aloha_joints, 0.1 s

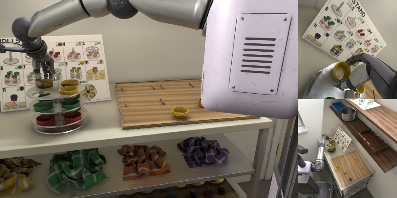R joints 106 -3 8 37 133 68 -84, 670 -193 146, 1 1 -100, 29 -96 -1, 55, tips 13 5 104, 20 72 105, 5 72 105, -8 34 52. Torso joints 796. Base. Camera 91 471 384, 28 -89 -35, -95 -30 0
[1.852, -0.052, 0.148, 0.643, 2.316, 1.188, -1.460, 0.68, 0.013, 0.005, 0.104, 0.020, 0.072, 0.105, 0.005, 0.072, 0.105, -0.008, 0.034, 0.052, 0.796, 0.000, 0.000, 0.000]

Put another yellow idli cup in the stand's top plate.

[1.847, -0.052, 0.147, 0.654, 2.311, 1.175, -1.447, 0.49, 0.013, 0.009, 0.104, 0.020, 0.069, 0.105, 0.005, 0.069, 0.105, -0.008, 0.034, 0.052, 0.796, 0.000, 0.000, 0.000]
